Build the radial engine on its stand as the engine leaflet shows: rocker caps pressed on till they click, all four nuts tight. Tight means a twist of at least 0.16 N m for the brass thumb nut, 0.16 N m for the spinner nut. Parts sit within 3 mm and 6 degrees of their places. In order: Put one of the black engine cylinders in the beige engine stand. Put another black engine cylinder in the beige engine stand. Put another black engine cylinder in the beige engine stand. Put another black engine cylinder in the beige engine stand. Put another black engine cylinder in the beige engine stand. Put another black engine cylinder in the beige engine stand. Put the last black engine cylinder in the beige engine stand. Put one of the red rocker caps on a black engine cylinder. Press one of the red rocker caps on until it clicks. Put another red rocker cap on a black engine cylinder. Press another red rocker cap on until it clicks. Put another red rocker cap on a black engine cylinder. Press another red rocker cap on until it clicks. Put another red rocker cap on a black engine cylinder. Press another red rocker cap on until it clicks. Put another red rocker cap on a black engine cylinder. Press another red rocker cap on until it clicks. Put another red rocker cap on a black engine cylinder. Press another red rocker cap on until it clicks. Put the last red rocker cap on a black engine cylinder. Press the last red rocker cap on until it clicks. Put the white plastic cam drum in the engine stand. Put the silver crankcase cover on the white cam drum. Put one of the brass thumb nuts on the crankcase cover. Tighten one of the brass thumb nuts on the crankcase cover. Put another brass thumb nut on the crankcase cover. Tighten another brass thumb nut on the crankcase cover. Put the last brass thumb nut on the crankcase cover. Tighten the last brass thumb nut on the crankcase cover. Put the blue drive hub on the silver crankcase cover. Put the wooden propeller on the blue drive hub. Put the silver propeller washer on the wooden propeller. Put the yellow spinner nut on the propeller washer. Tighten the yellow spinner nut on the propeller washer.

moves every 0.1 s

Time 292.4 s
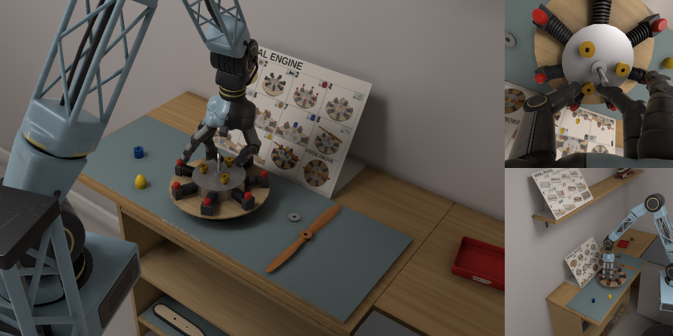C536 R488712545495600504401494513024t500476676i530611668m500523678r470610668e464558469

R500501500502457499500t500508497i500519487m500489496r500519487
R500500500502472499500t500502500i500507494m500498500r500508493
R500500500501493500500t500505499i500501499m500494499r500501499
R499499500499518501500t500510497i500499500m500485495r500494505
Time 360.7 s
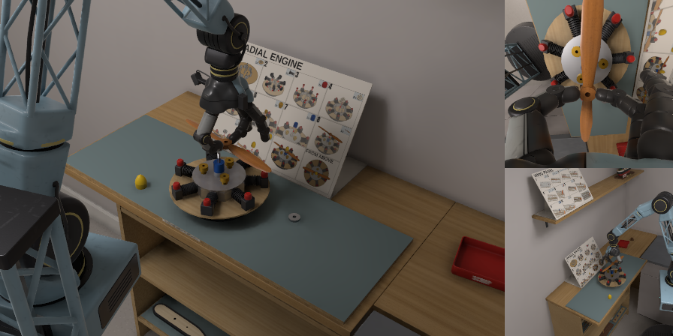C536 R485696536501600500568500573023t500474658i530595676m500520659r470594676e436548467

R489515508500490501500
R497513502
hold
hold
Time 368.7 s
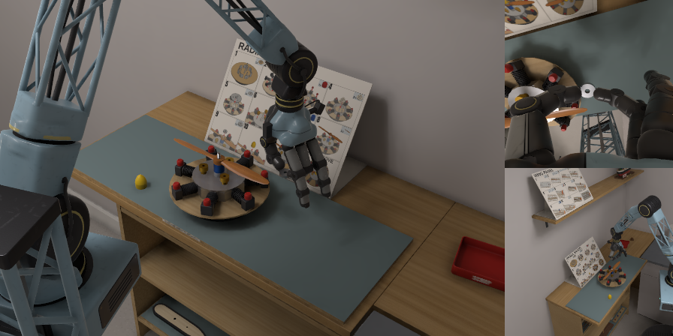C536 R518704524501600501564500423018t500476658i530600674m500517660r470600674e445556482

R443479523499462501500
R441484524500460501500
R442490523500461501500
R447494521500464501500
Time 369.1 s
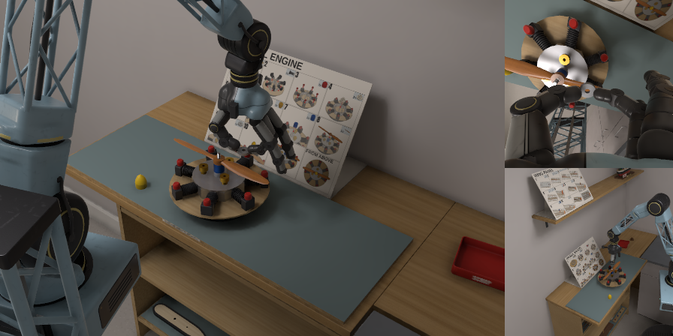C536 R494697533500600500595500470018t500476658i530600674m500517660r470600674e434550473

R462502516500474501500
R477509509500484501500
R490509504500493501500
hold
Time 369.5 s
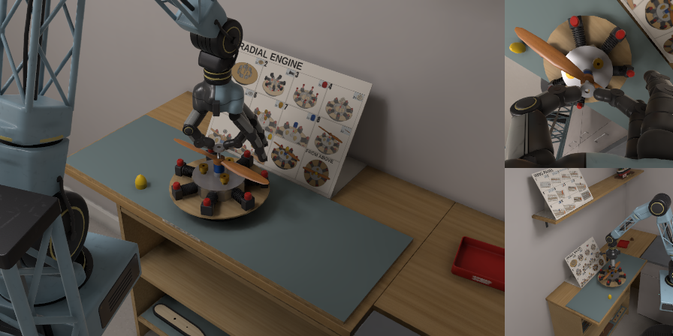C536 R483699538500600500600500497018t500476658i530600674m500517660r470600674e432549473

hold
hold
hold
hold
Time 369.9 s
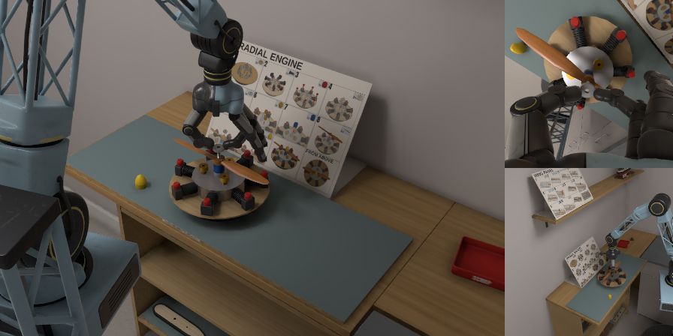C536 R482699538500600500600500497018t500476658i530600674m500517660r470600674e432549473

R500502500500500499500
R501504500500500498500
R500504500500500498500
R500504500
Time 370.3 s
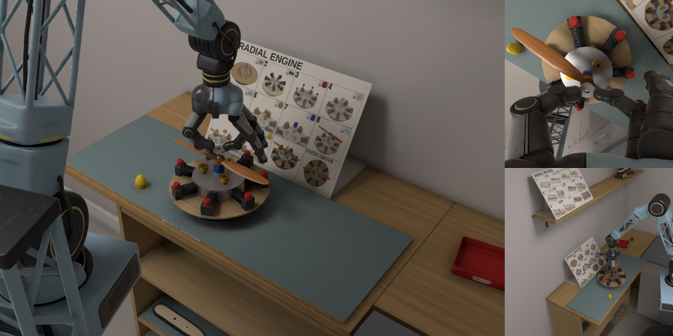C536 R483701538502600500600498497018t500476658i530600674m500517660r470600674e432549473

R500505500
R500507500
R500508500
R500508500
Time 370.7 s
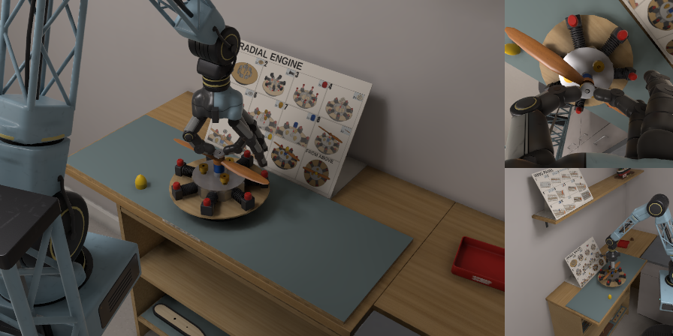C536 R483704538502600500600498497018t500476658i530600674m500517660r470600674e432550475

R500507500
R500506500
hold
hold
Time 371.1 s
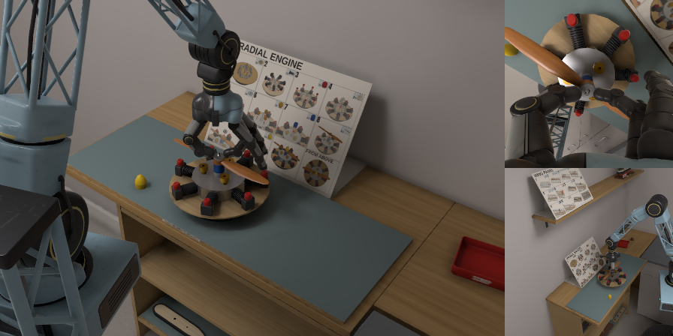C536 R483706538502600500600498497018t500476658i530600674m500517660r470600674e433551477

hold
Rt500502499
R500500500t500501500m500498499
Rt500499500m500501500
R500499500
R500498500t500498500m500502500
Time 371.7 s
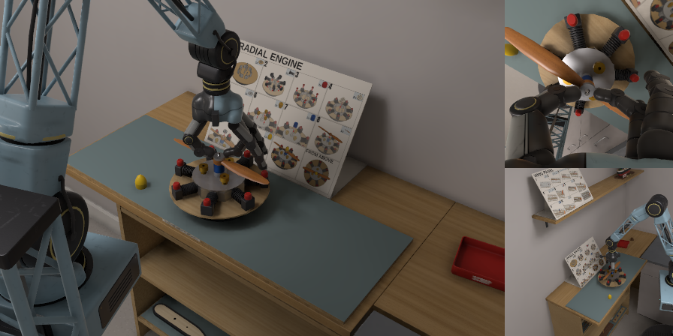C536 R483705538502600500600498497019t500475658i530600674m500518660r470600674e433551477

R500496500t500497500i500508496m500505500r500508496
R500490500t500494500i500515491m500508500r500515491
R500483500t500492501i500516489m500510500r500516490
R500478499500500501500t500494500i500514490r500515489
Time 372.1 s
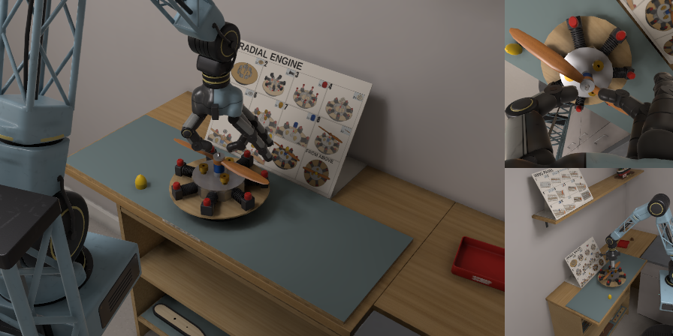C536 R483700538502600500600498497034t500469658i530615665m500527660r470615665e432550474

R500479499500500502500t500498500i500511492r500511491
R500487500i500507494
Rr500504497
Ri500503497r500502498
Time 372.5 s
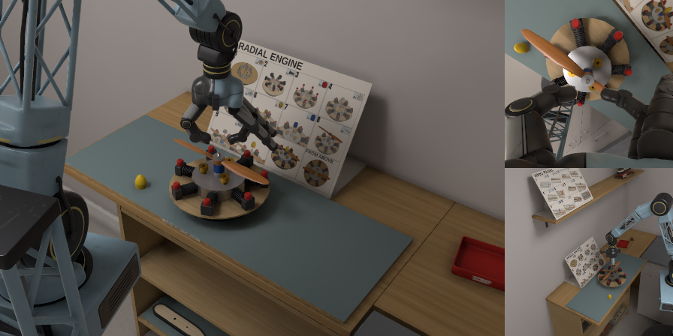C536 R483696538500600501600500497038t500468658i530621661m500529660r470625657e431548470

Ri500505496
hold
Rt500493507i500503498m500507506
Rt500477517m500526517r500503497
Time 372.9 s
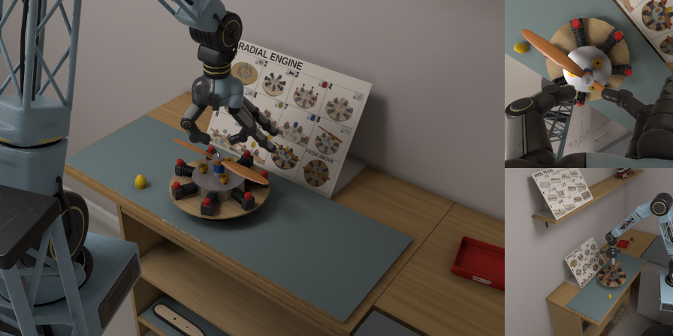C536 R483696538500600500600500497045t500465662i530625657m500534664r470619662e431548470

Rt500456519m500547518r500503497
Rt500449511m500551510r500503497
Rt500465503i500501499r500503497
Rt500482499m500516498r500503497
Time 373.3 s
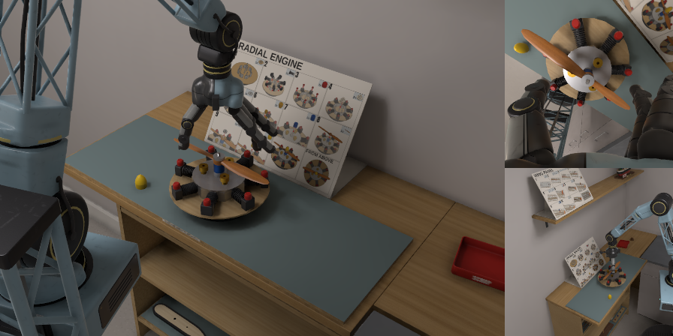C536 R483696538500600500600500497151t500414678i530623658m500588679r470617664e431548470

Rt500491498m500504499
Rr500505496
R499499500500499500500t500498499m500498500r500509492
R494494502500493500500t500504499m500495500
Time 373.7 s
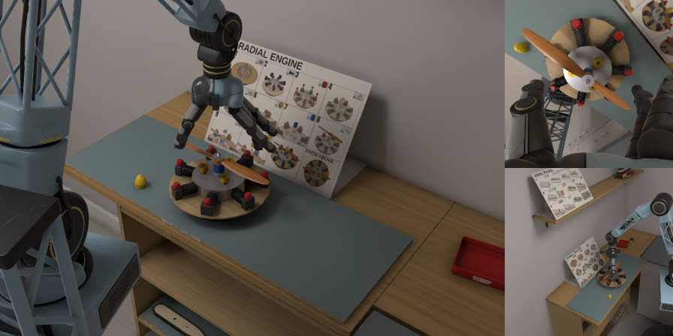C536 R482695538500600500600500498152t500409677i530623658m500589678r470619662e431548470

R487489503500487500500t500508500m500492500
R479491505500480500500t500510499m500491499
R473497506499475500500t500510499m500490499
R472501507499472500500t500509499m500490499
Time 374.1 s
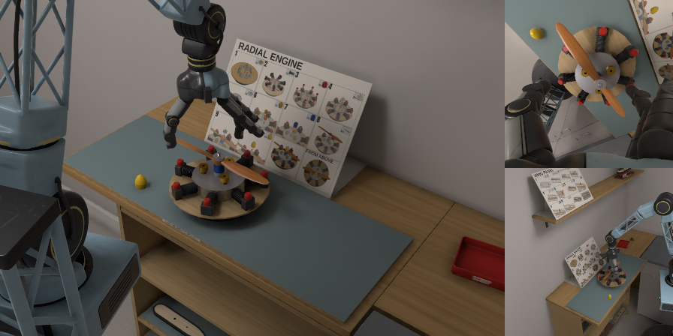C536 R473693540501600500596500529132t500421676i530623658m500576678r470620661e428547467

R471503507500472501500t500507500m500490500
R472503507500472501500t500506500m500490500
R472504507500473500500t500506500m500489501
R471504508500473500500t500507499m500489500
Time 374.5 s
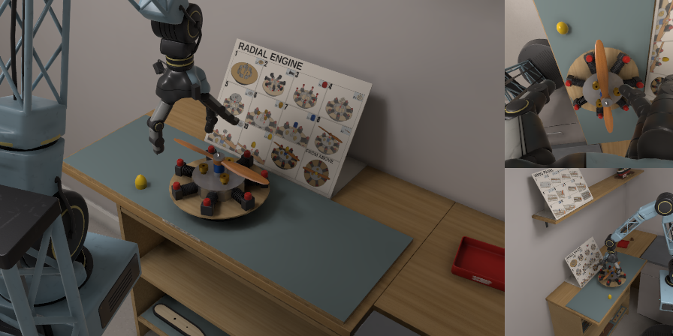C536 R461694543501600500576500565112t500429676i530623658m500564678r470620661e426546466

R471504507500472501500t500508499m500488500
R472505506500472501500t500508500m500488500
R472505506500473501500t500508500m500489500
R471505507500473500500t500509500m500489500
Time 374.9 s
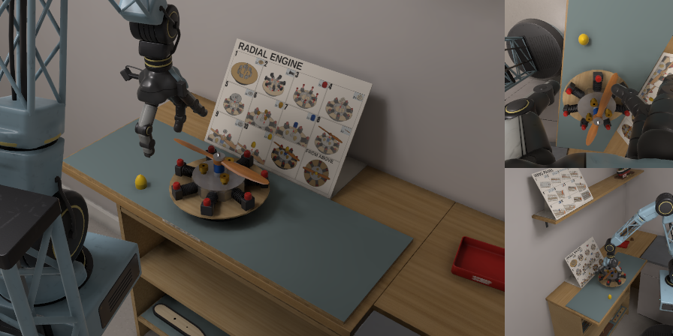C536 R449696546500600500543500590089t500437676i530623658m500550678r470620661e425546467

R471507507500473500500t500509500m500489500
R472512507500473500500t500509500m500488500
R473516507500473501500t500509500m500488500
R475523506500476501500t500509500m500490500
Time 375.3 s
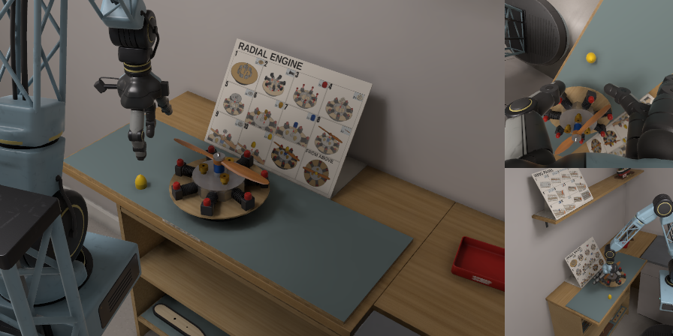C536 R437702549500600500504500600065t500447676i530623658m500536678r470620661e424547471

R479530505500480501500t500510500m500495500
R485535503500486500500t500511500m500497500
R492536502501492500500t500512500
R497532501t500512500
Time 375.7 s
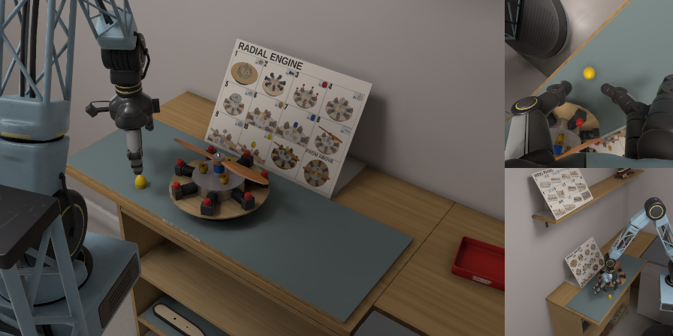C536 R431716550500600500486500599049t500459676i530623658m500532678r470620661e426552482

R499525500t500501499i500501499m500495499r500504496
R500514500t500503499i500497502m500492498r500501499
R500504499500500500500t500503500i500502498m500501500r500505495
Rt500501500i500503497m500501500r500506495
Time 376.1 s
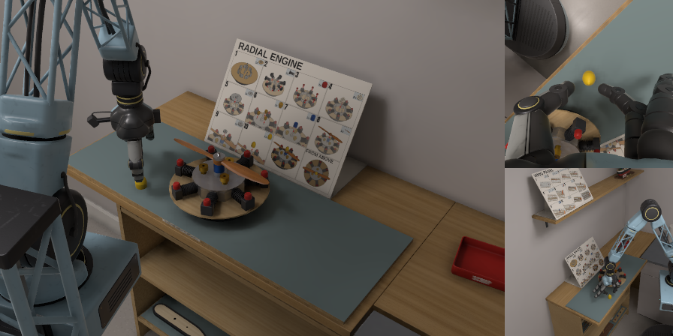C536 R431721550500600500486500599041t500464675i530620662m500528677r470619662e427555488

Rt500504500i500503497m500498500r500504497
R500502500t500502500i500504496m500502500r500505495
R500511500t500501500m500500501
R501521500t500501500m500500501
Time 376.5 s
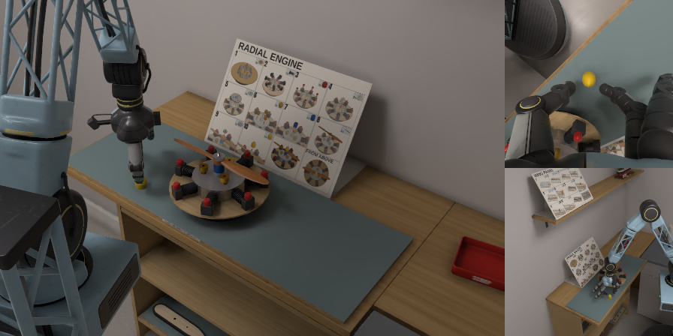C536 R431724550500600500486500599040t500465676i530619662m500529678r470624658e427556489

R501525500t500504500i500506495m500496500
R500522500m500495500
R500513500t500504500m500495500
Rt500504500m500495500
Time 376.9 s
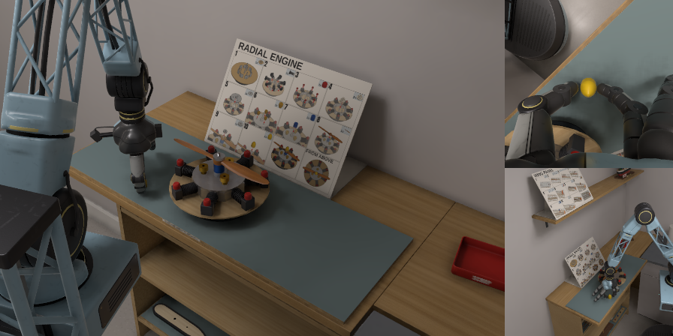C536 R431732551500600500486500599031t500469675i530624658m500524678r470624657e428560497

Rt500504500m500495500
R500500499t500504500m500495500
Rt500499500m500499500
Rt500502499i500499500m500495498r500499502
Rt500505499i500496503m500491497r500496504
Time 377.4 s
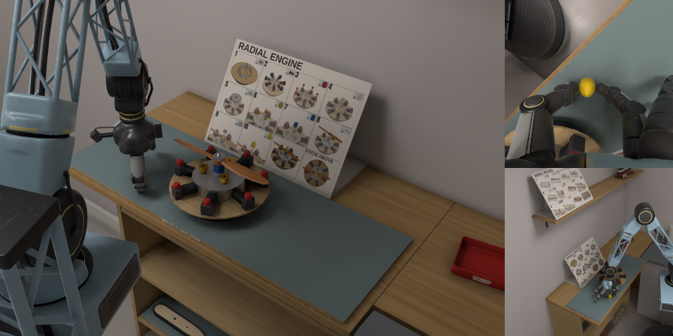C536 R432732550500600500486500599027t500471676i530624658m500521678r470625657e428560497

Rt500508498i500492507m500489496r500493506
R500499500i500493506r500493506
R500496500t500508498i500494504m500489496r500492506
R500492500i500494504r500492506
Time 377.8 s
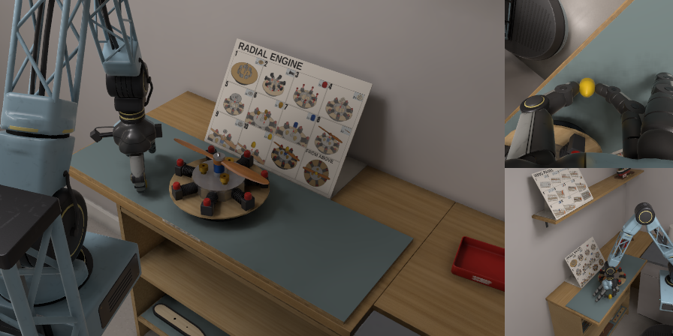C536 R431731550500600500486500599025t500472675i530613667m500520678r470617663e428560496

R500485500i500495503r500492506
R500480500i500493504r500492505
R500479500i500493504r500492505
R500482500i500493504r500492505
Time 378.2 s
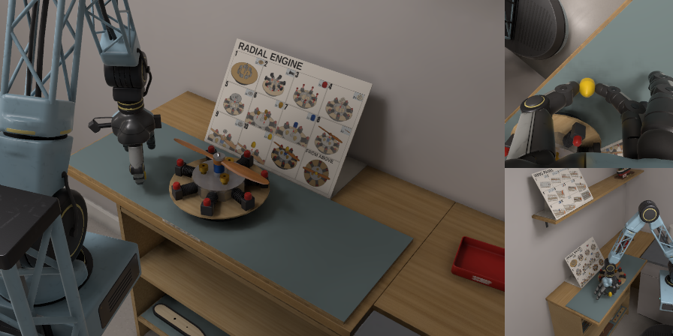C536 R431724550500600500486500599024t500472675i530605672m500520678r470607670e427556490

R500489500i500494503r500492504
hold
Ri500496502
Ri500496502r500496502
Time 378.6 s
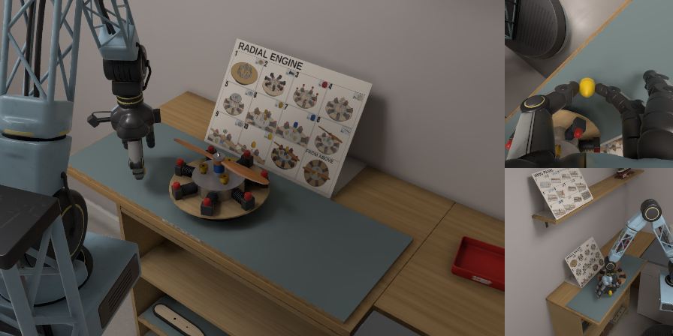C536 R431721550500600500486500599024t500472675i530599674m500520678r470599675e427555488

R501498500
R502486500500499500500
R505471499500496500500
R515460495500487500500
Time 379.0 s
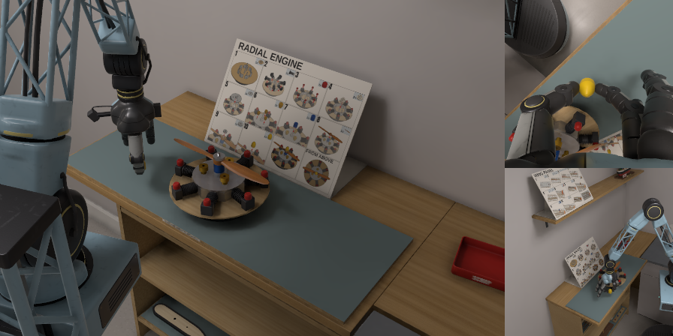C536 R432716550500600500483500599024t500472675i530596676m500520678r470595676e427553483

R527458493500477500500
R535466492500470501500
R537477491499468501500
R537484490499467500500
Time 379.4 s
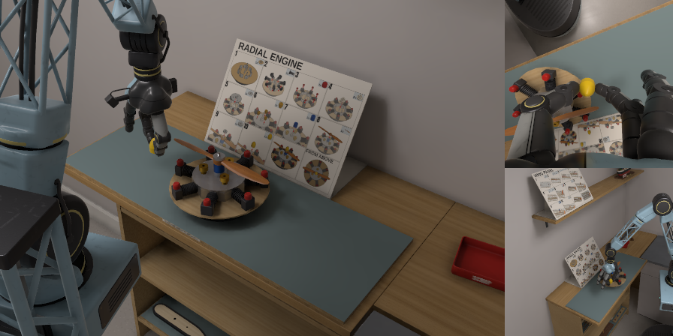C536 R445701547499600501446499584024t500472675i530596676m500520678r470595676e431548469

R538487490499467499500
R538487490500467499500
R538488491500467500500
R537489491500467500500
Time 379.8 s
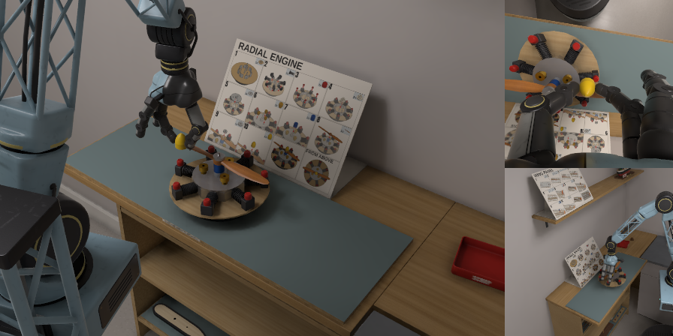C536 R461696543500600501413499549024t500472675i530596676m500520678r470595676e435547463

R537490490499467500500
R537491490499467499500
R536495491500469499500
R527503493500476500500
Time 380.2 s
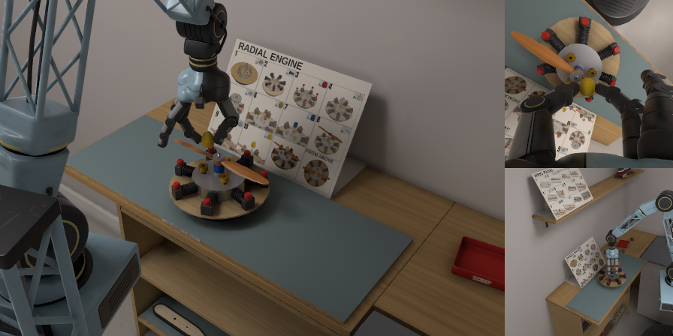C536 R477692539500600500400500503024t500472675i530596676m500520678r470595676e440547460

R517508496500485500500
R507506499500493499500
R502502499
hold
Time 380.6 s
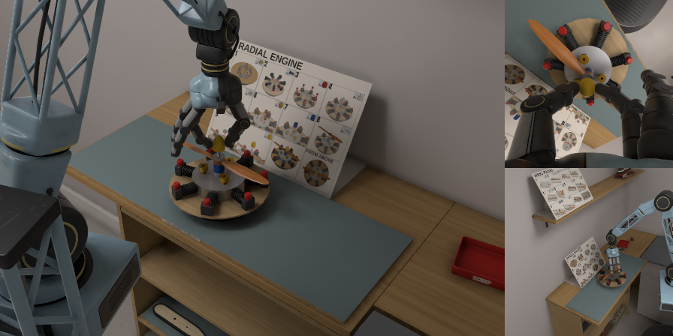C536 R481694538500600500401500489024t500472675i530596676m500520678r470595676e444548461

R500500500
hold
R499503500501500499500
R499505500501500498500
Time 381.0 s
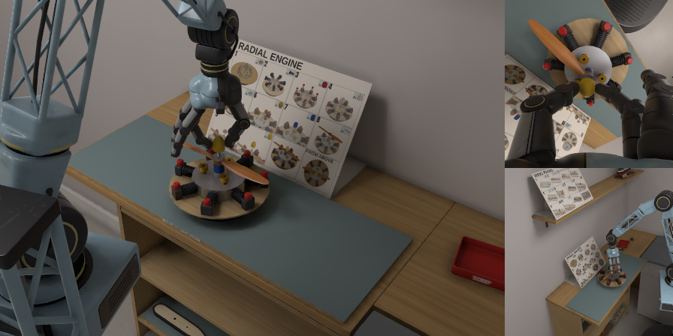C536 R481695538500600501401501489024t500472675i530596676m500520678r470595676e443548461

R500505500
R500504500
R500504500
R500504500
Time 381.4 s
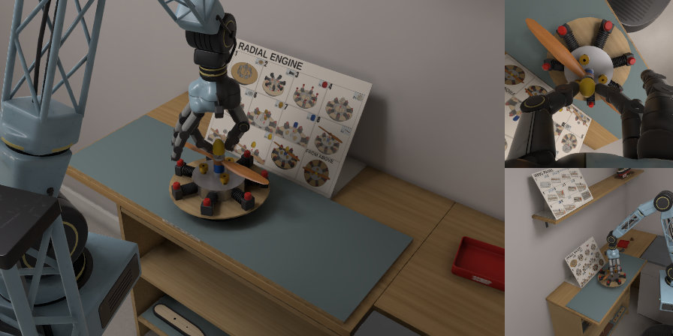C536 R481697538502600501401502489024t500472675i530596676m500520678r470595676e444548462

R500504500
R500504500501504500500
R500502500501519500500
R500500501500535500500
